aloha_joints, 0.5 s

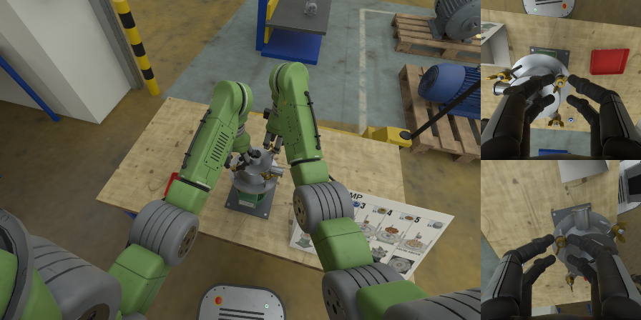R joints -15 19 50 45 118 150 -25, 584 -65 1053, 0 0 -100, -93 38 0, 18, tips 19 -16 146, 18 17 147, -18 17 147, -18 -16 146. L joints -18 -11 87 35 123 144 44, 498 64 1054, 0 0 -100, 12 99 0, 18, tips 18 17 146, 18 -17 146, -18 -17 146, -18 17 146. Torso joints 817. Base. Head 6 56. Camera 105 7 1652, 56 5 -83, 10 -100 0
[-0.310, -0.199, 1.524, 0.606, 2.154, 2.506, 0.772, 0.14, 0.018, 0.017, 0.146, 0.018, -0.017, 0.146, -0.018, -0.017, 0.146, -0.018, 0.017, 0.146, -0.259, 0.329, 0.866, 0.791, 2.056, 2.623, -0.439, 0.14, 0.019, -0.016, 0.146, 0.018, 0.017, 0.147, -0.018, 0.017, 0.147, -0.018, -0.016, 0.146, 0.817, 0.000, 0.000, 0.000, 0.097, 0.975]

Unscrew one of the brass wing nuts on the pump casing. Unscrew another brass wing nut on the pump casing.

[-0.313, -0.203, 1.538, 0.592, 2.159, 2.493, -0.424, 0.14, 0.018, 0.017, 0.146, 0.018, -0.016, 0.146, -0.018, -0.017, 0.146, -0.018, 0.017, 0.146, -0.259, 0.339, 0.840, 0.817, 2.030, 2.656, 0.681, 0.14, 0.019, -0.016, 0.146, 0.018, 0.017, 0.147, -0.018, 0.017, 0.147, -0.018, -0.017, 0.147, 0.817, 0.000, 0.000, 0.000, 0.096, 0.975]
